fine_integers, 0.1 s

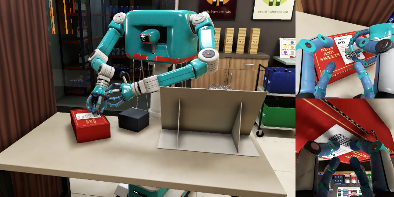R 568 -51 93, 56 9 -83, 46 79 40, 27, tips 0 -20 123, 21 0 123, 0 21 123, -21 0 123. L 567 42 182, 41 -85 -33, -39 -49 78, 50, tips 0 32 123, 32 0 123, 0 -32 123, -32 0 123. Base. Camera 1400 772 535, -81 -50 -31, -53 85 1
56817,-5105,9256,7922,24571,3579,2729,0,-1993,12298,2061,0,12284,0,2076,12325,-2085,0,12330,56733,4214,18152,19655,-1509,6980,4996,0,3172,12344,3161,0,12300,0,-3164,12339,-3207,0,12279,0,0,0

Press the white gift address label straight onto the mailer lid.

55168,-6349,12097,7932,24557,3607,4991,0,-3593,12398,3361,0,12384,0,3376,12325,-3385,0,12330,56707,4206,18186,19655,-1510,6982,4981,0,3129,12338,3125,0,12291,0,-3128,12330,-3218,0,12273,-5,-1,1
